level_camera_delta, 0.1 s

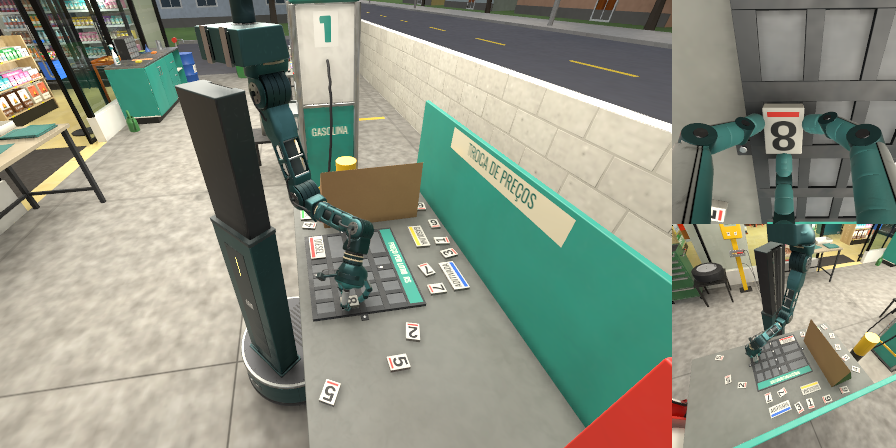R 29 794 651, 0 100 0, 38 0 93, 44, tips 0 -31 152, 26 15 152, -26 15 152. Base. Camera 819, -1 60 80, 100 2 0

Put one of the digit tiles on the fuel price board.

R500504500500500500485t500502499i498498499m502499499 B500500500
